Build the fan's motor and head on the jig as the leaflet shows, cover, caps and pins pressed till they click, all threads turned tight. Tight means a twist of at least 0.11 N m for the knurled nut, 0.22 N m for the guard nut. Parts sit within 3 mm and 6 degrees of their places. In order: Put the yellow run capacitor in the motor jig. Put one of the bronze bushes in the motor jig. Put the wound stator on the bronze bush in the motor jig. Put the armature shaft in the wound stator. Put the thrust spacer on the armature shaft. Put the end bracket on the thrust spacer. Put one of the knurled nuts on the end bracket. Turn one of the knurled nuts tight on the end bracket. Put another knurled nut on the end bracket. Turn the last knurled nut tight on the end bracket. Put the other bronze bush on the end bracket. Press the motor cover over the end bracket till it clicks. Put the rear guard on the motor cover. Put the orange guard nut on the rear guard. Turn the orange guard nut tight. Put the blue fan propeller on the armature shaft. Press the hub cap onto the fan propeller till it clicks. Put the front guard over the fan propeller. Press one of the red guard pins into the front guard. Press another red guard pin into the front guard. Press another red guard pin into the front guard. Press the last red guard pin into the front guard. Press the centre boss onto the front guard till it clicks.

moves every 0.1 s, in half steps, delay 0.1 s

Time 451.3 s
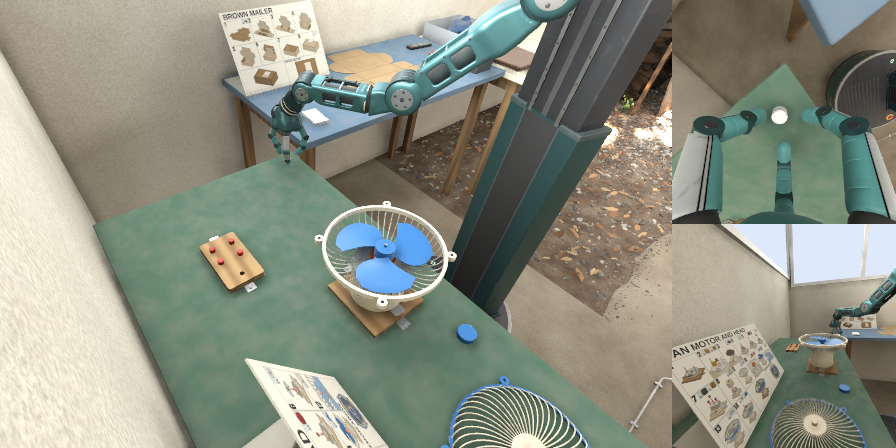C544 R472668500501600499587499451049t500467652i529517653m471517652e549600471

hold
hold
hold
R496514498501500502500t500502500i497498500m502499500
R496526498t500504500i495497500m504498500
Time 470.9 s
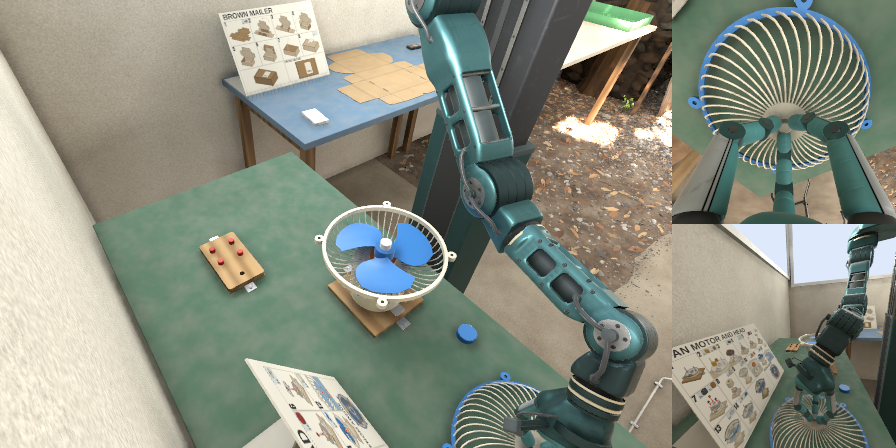C544 R591661293500600500541500591011t500488652i513507652m488507652e573595370

hold
hold
R500496500
R500486500e500486500
R501472502e500470500
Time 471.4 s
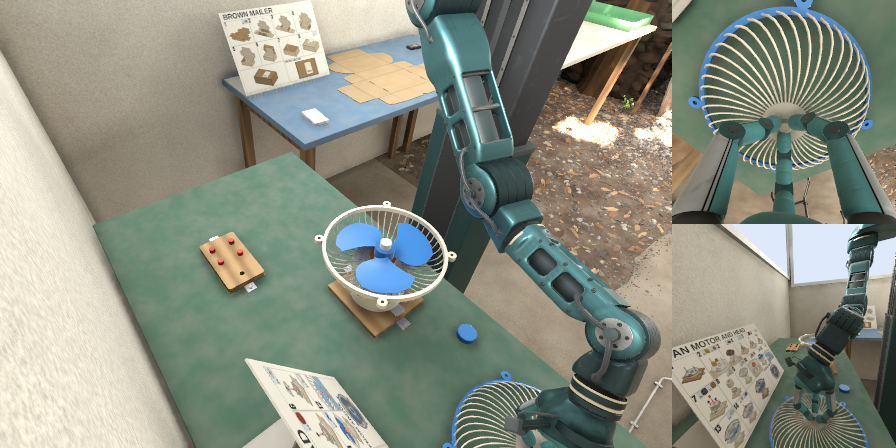C544 R591660293500600500541500591011t500488652i513507652m488507652e573594370

R501456502e500458500
R500448503e498458501
R498444501e498458501
R500450500e499456498
R500456500e499456498
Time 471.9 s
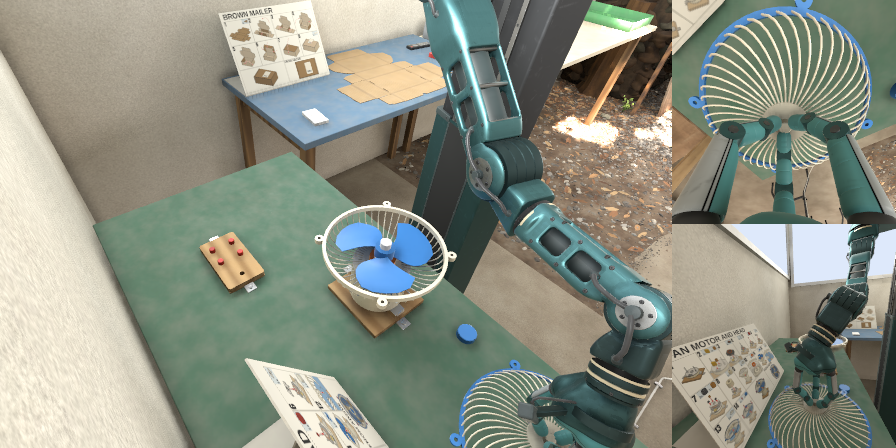C544 R591647293500600500541500591011t500488652i513507652m488507652e573583370

R500456500e499456498
R500456500e499456498
R500458500e499456498
R500458500e499456498
R500456500e499456498
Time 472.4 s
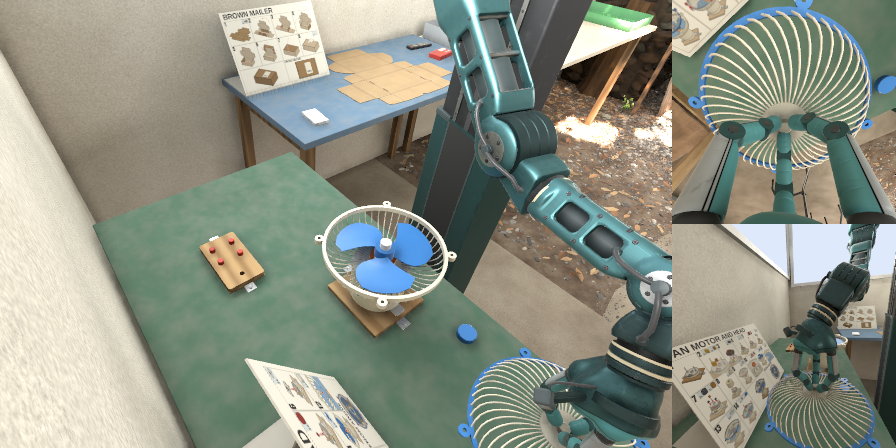C544 R591636293500600500541500591011t500488652i513507652m488507652e573572370

R500458500e499456498
R498468501e499456498
R498482501e499470498
hold
hold
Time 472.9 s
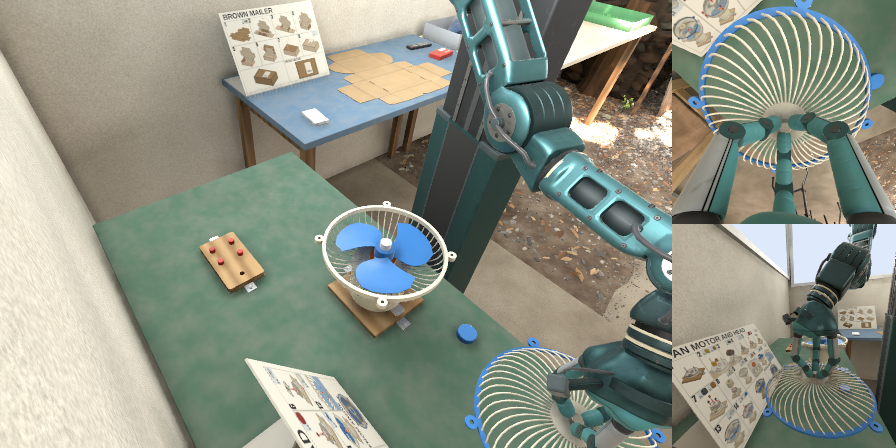C544 R591630293500600500541500591011t500488652i513507652m488507652e573563370

hold
hold
R498498504
R488492517
R475486536
R458480559
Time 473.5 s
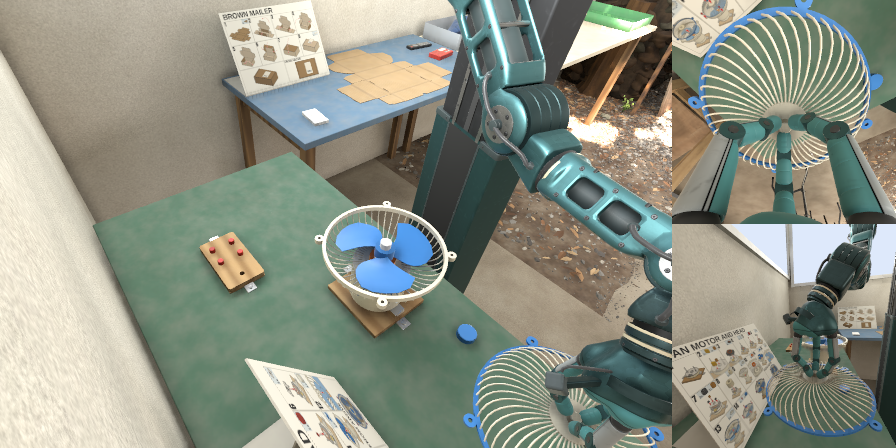C544 R589629295500600500541500591011t500488652i513507652m488507652e571568374

R446476576502502499500
R439474587
R438474588
R438476588501502502500
R438478588
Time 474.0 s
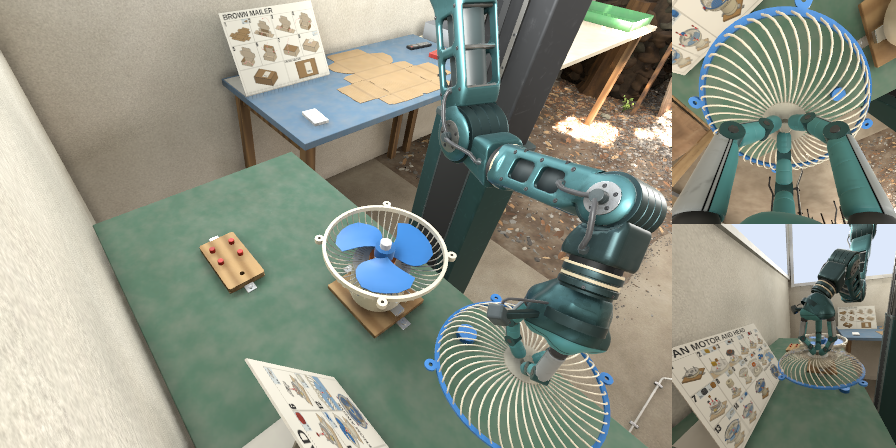C544 R575623315501600500542500591011t500488652i513507652m488507652e561584394

R438482588
R436484589502502499500
R435486591
R435490588501502502500
R436494589501502502500
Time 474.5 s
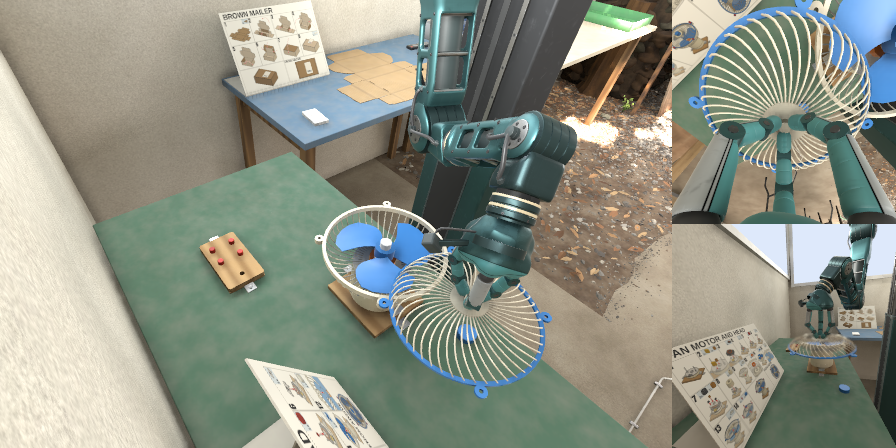C544 R558619338501600500544500590011t500488652i513507652m488507652e552591414

R438496588
R436498589
R438500588501502502500
R441502585
R445504577
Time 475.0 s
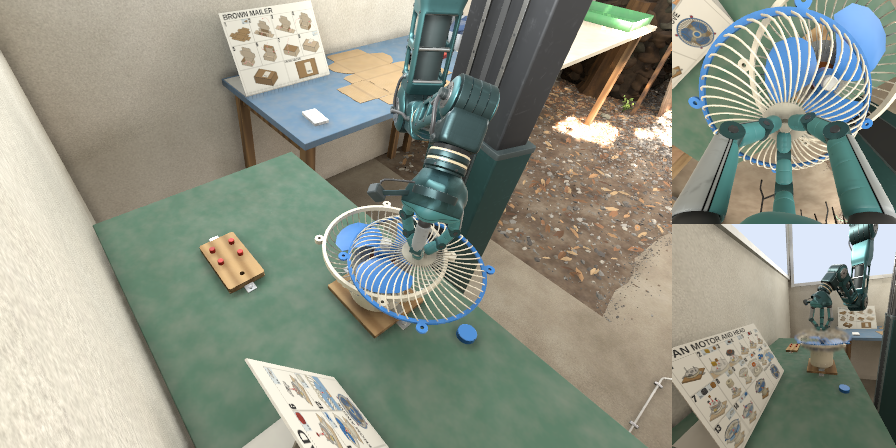C544 R542618361501600500545500589011t500488652i513507652m488507652e549592437

R457506561500502500500
R472506541
R487502519
R495500504501500502500
hold
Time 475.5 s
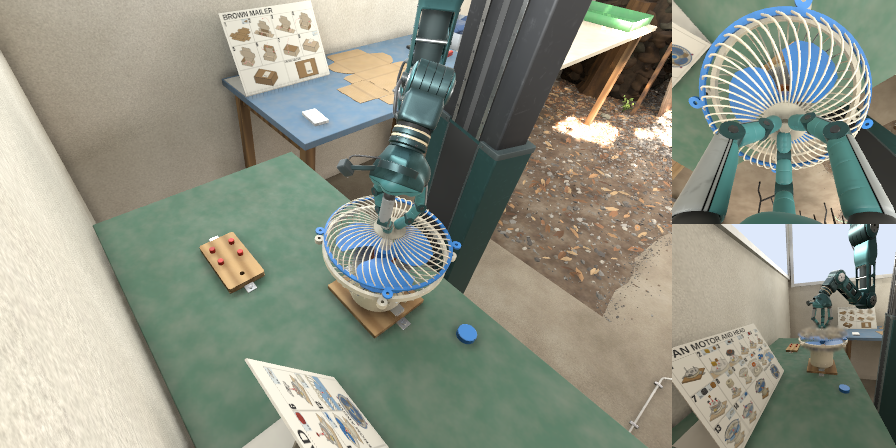C544 R534619373501600499546500589011t500488652i513507652m488507652e552590447

hold
hold
hold
R500502500500502500500
R498506501500504500500
R498510501500504500500
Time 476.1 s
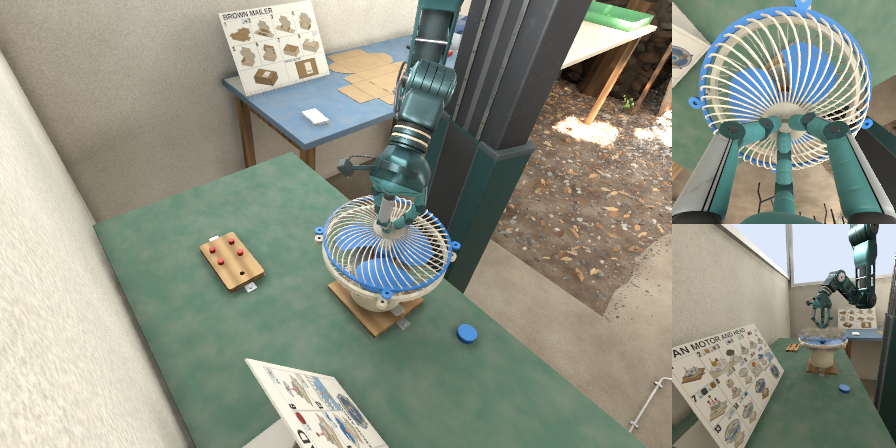C544 R534619373500600500547500588011t500488652i513507652m488507652e552590447

R498510501
R500510500
R500510500
R500512500
R500512500
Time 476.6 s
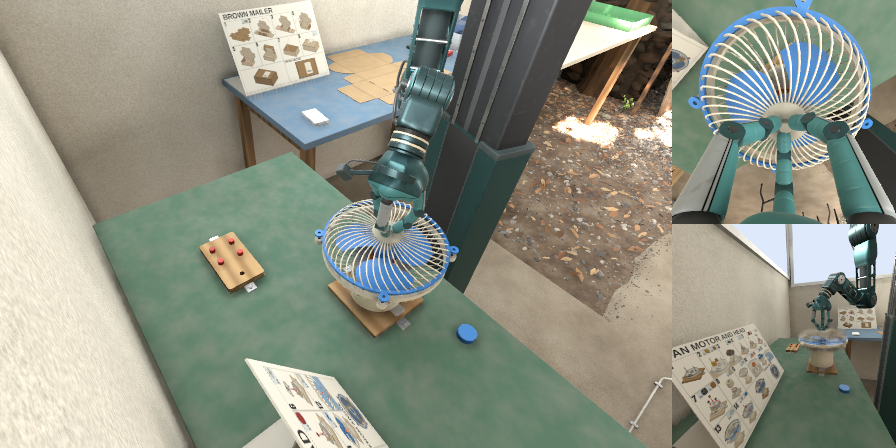C544 R533622373500600500548500588011t500488652i513507652m488507652e552590448

R500510500
R500510500
R500508500
hold
hold
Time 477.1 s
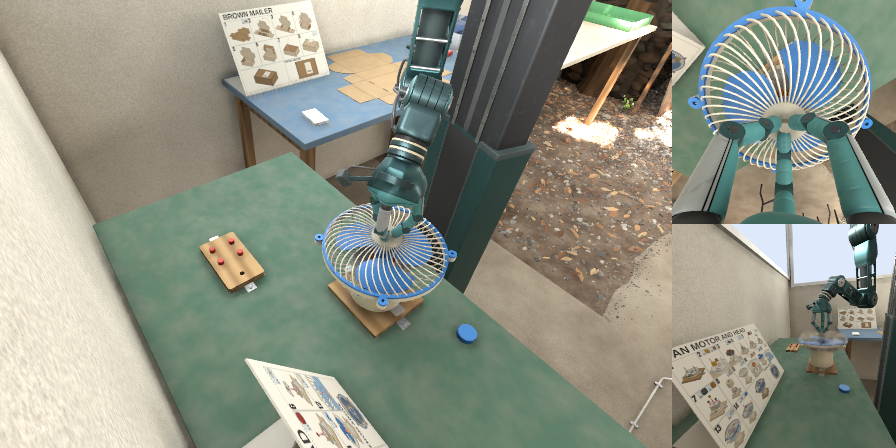C544 R533625373500600500548500588011t500488652i513507652m488507652e553590449

Rt500504498i495497497m505497497
Rt500500499i499500500m501500500
Rt500499500i501500500m499500500
Rt500498500i501501500m499501500
Rt500498500i502501500m498501500
Rt500497500i503502500m497502500
Rt500493500i506504500m494504500
Rt500493500i507504500m493504500
Rt500493501i507504501
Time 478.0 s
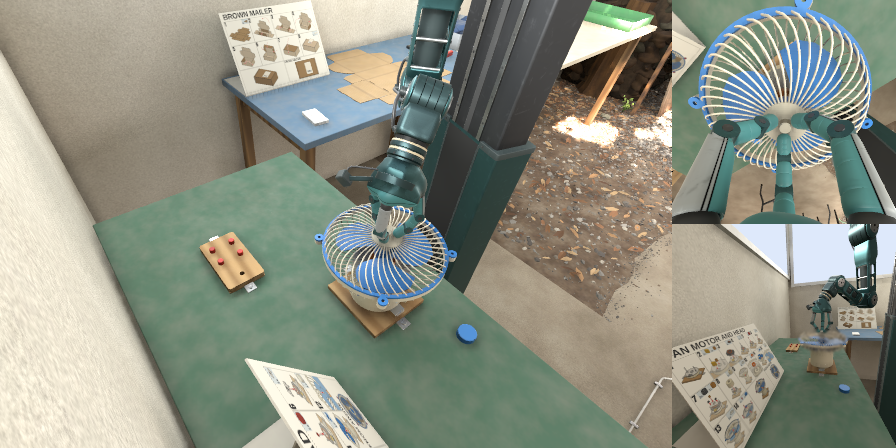C544 R533625373500600500548500588025t500480652i519511652m482510652e553590449

Ri503501501m498501501
R494490502500504500500i499500501
R484472506500508500500t500502499i497498499m503498499
R458466512500520500500t500507498i492495497m508496497
R424476521500538500500t500501500i499500500m501500500
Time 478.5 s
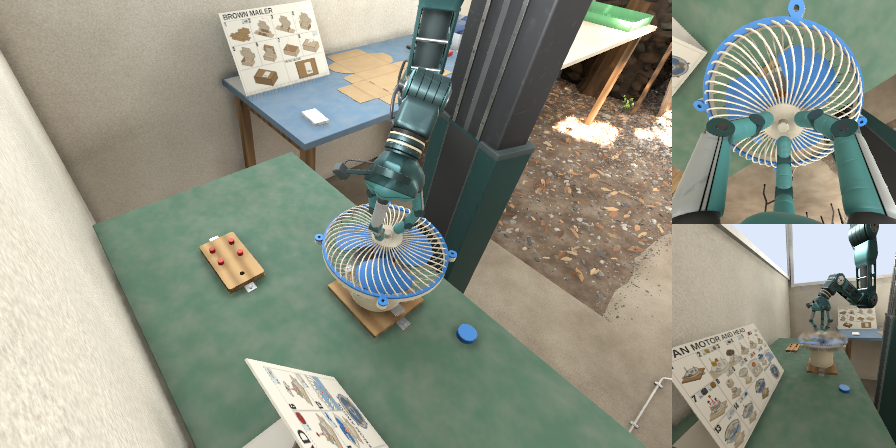C544 R529620374500600500554500584025t500479652i518510651m482510651e554590447

R398496530500550500500
R386516535501552502500
R382532536501550502500
R384544536501546502500
R389554532501542502500
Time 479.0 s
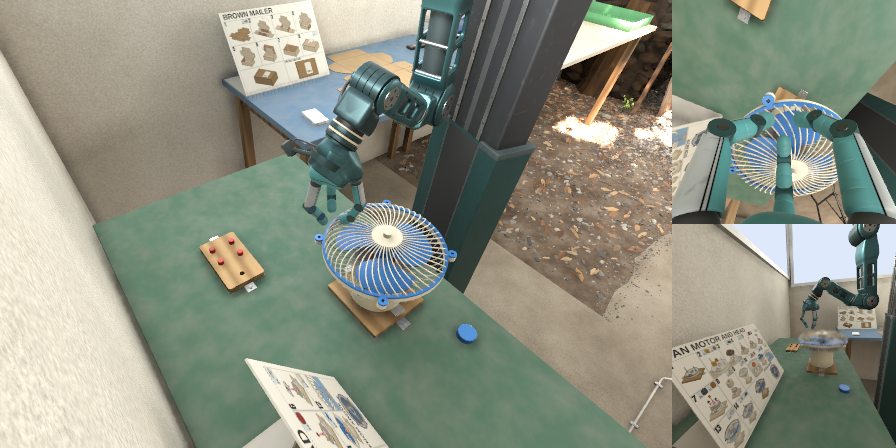C544 R499626383501600500586499550027t500478652i519511652m481511652e557592438

R393566531501538502500
R401576531501532502500
R408582530501528502500
R409586529500526503500
R409588529500524503500
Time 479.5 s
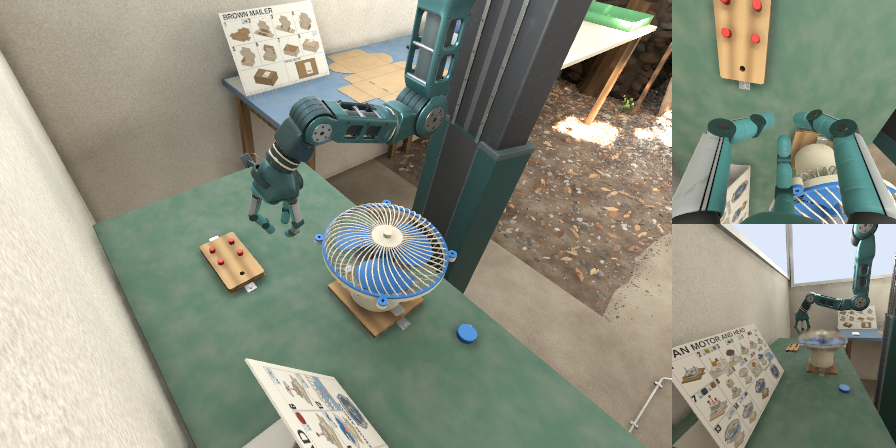C544 R476644390502600500596499527027t500478652i519511652m481511652e548592429

R411586527500520503500
R412582526501520502500
R424572521501516502500
R442554515500512503500
R465534508500506503500
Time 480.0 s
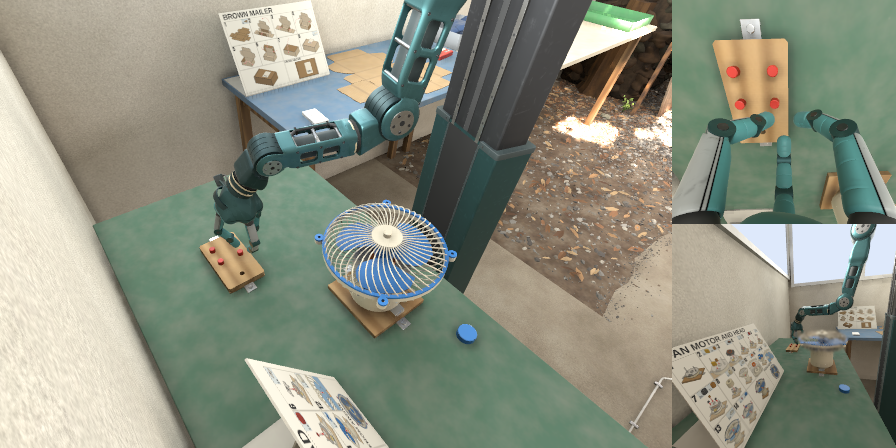C544 R456663396501600500599499512027t500478652i519511652m481511652e532590422

R485514504
hold
R500500500501500502500
hold
hold
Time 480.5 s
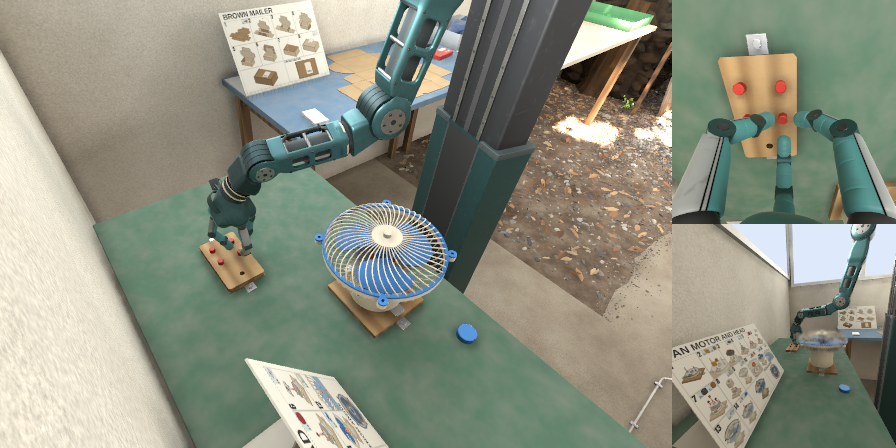C544 R454665397500600500599500510027t500478652i519511652m481511652e530590422

hold
hold
R502506499i499500500m501500500
R500512500t500501500
R499522498
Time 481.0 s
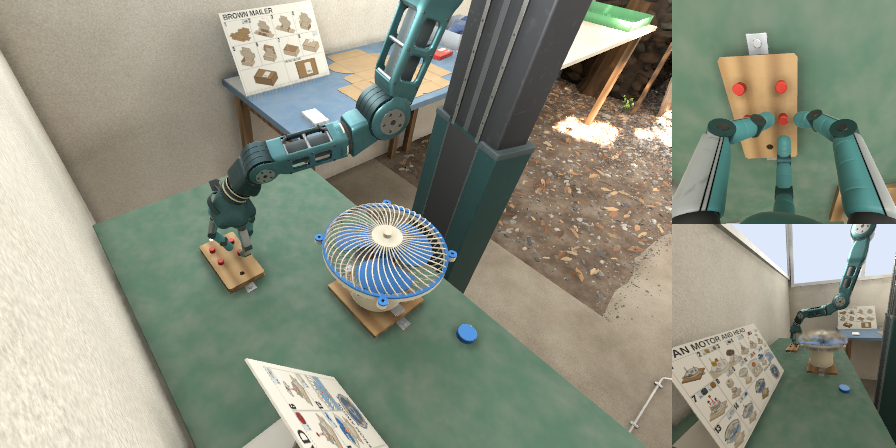C544 R454666397501600500599499511027t500478652i519511652m481511652e530590422

R497526500
R500518500
hold
hold
Rt500504500i496498500m504498500
hold
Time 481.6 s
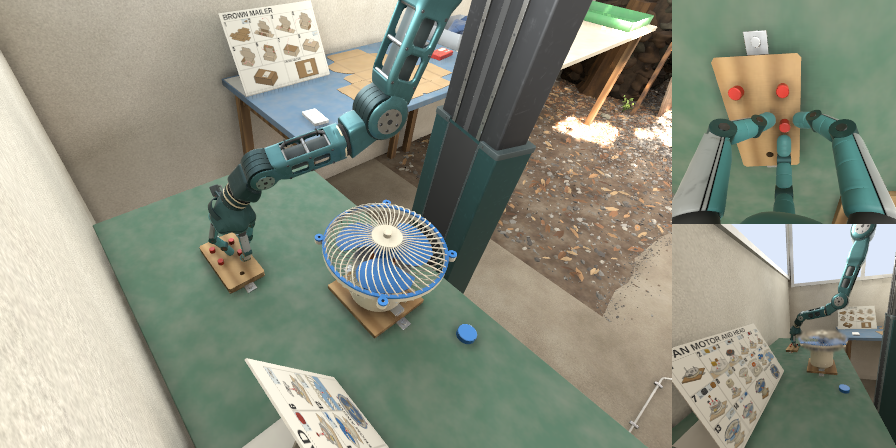C544 R453669396500600500599500511024t500480652i518510652m482510652e528589421

Rt500505500i496498500
Rt500504500i496497500m504498500
Rt500504500i496497500m504498500
Rt500504500i495497500m504498500
R500504497t500505500i495497500m504498500
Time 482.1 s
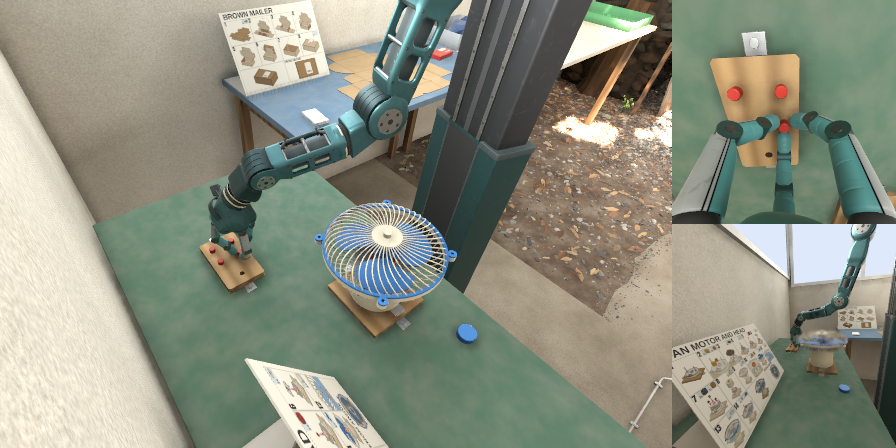C544 R454669397500600501599500511014t500486652i515509653m487507653e529589421

Rt500499500i494497499m500500499
Ri494496499
Ri493496498m500500499
Ri493496499
Ri493496499
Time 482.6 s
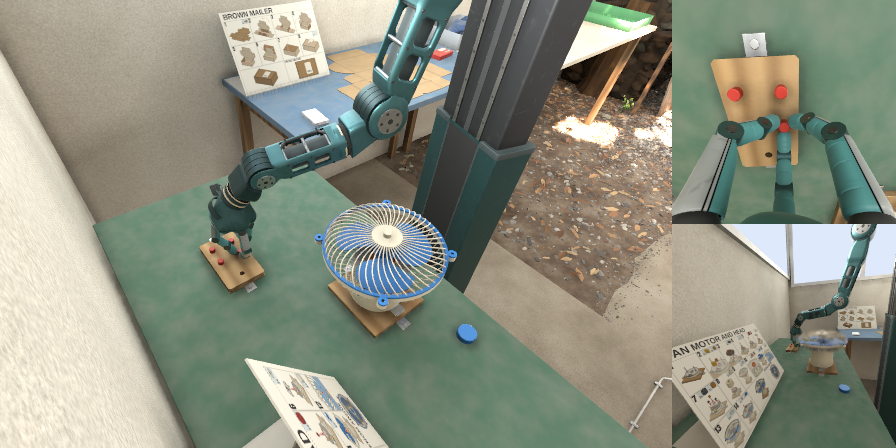C544 R453669397500600501599500511013t500485653i513507654m487507652e528589421

Ri493496498
Rt500502499i494497497m502499499
Rt500506498i490494494m507496497
Rt500508496i487492492m510494495
Ri489494494
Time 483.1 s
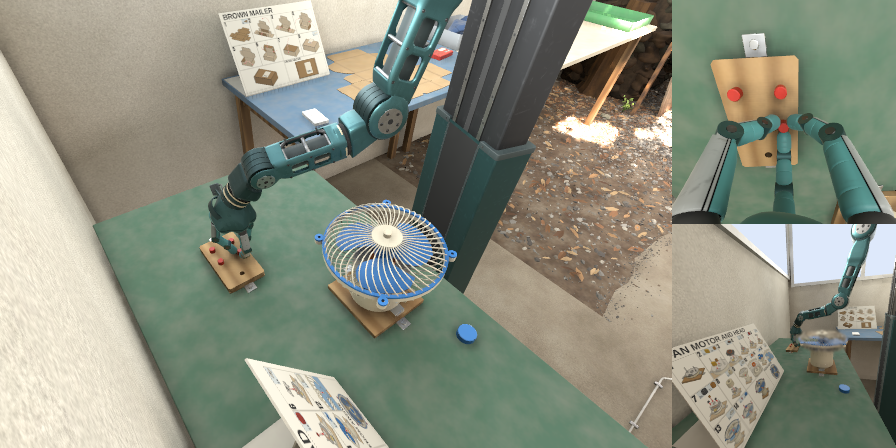C544 R453669397500600501599500511010t500486652i510506653m488507652e528589421

hold
hold
R502500499t500510495i486492491m513492492
R502494499t500512494i484491490m515491490
R500482497t500510495i486492492m513492492
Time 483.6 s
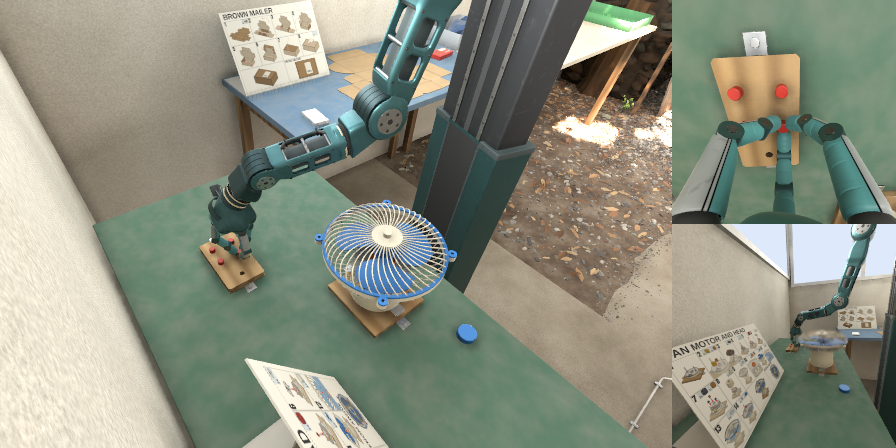C544 R454669397500600501599500511008t500487652i510506653m488507652e529590421

R503470497t500508496i488493493m510494494
R515460493m510494494
R534454488498502501500
R555442478i488493494
R568428472500504500500t500509496i487493493m512492493
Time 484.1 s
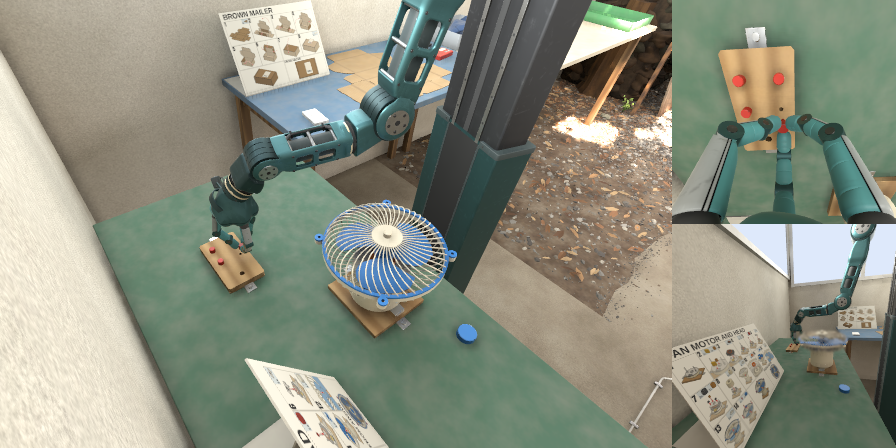C544 R458660395500600500600500510008t500487652i510506653m488507652e537591424

R577420467t500511495i485492491m514491492
R581418466500504497500t500512494i483491490m515491491
R584420467m515491491
R586424465500504497500m515491491
R589426463502504499500m515490491
